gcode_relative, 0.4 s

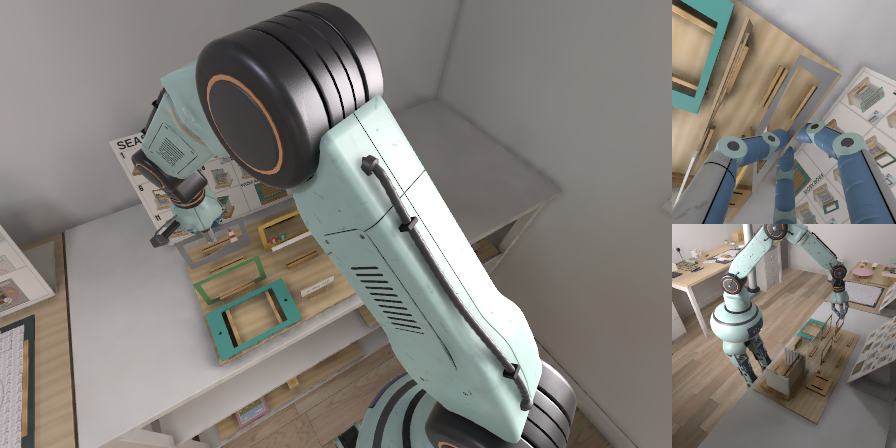R 542 208 178, 19 0 -98, 98 0 19, 9, tips 0 -4 145, 14 9 147, -14 9 147. Base. Head -30 52. Camera 34 173 756, 53 -30 -79, -50 -87 0

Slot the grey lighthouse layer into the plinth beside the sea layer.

G91 G1 X-3.3 Y-12.0 Z85.3 A0.0 B0.0 C0.0 S0.0
